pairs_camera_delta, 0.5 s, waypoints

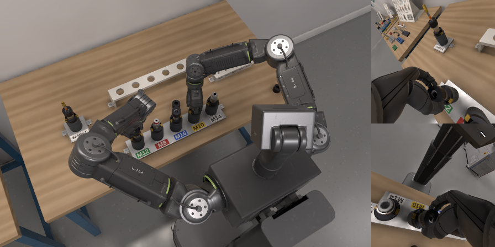R 43 -82 1316, -9 17 98, 12 98 -16, 36, tips 13 13 105, 20 62 106, 6 63 105, -8 34 55, -18 33 50. L -196 26 1247, 23 37 90, 93 -34 -10, 36, tips 13 -14 105, 20 -62 105, 6 -63 105, -8 -34 55, -18 -33 50. Base. Camera 1284, 5 -45 -89

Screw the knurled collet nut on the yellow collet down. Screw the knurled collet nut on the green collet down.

R: position x=-1 y=+1 z=+0 rotation rx=-1.3 ry=+11.7 rz=+22.5 grip=-17 thumb thumb_x=+0 thumb_y=+10 thumb_z=-1 index index_x=-1 index_y=-8 index_z=-1 middle middle_x=+0 middle_y=-5 middle_z=-1 ring ring_x=+0 ring_y=+0 ring_z=-1 little little_x=+1 little_y=+1 little_z=-1 | L: position x=+0 y=+0 z=+1 rotation rx=-1.2 ry=+11.1 rz=+21.1 grip=-17 thumb thumb_x=+0 thumb_y=-13 thumb_z=-2 index index_x=-1 index_y=+6 index_z=-1 middle middle_x=+0 middle_y=+5 middle_z=-1 ring ring_x=+0 ring_y=+0 ring_z=-2 little little_x=+0 little_y=+0 little_z=-2 | base forward=-1 left=+0 turn_left=+0.0
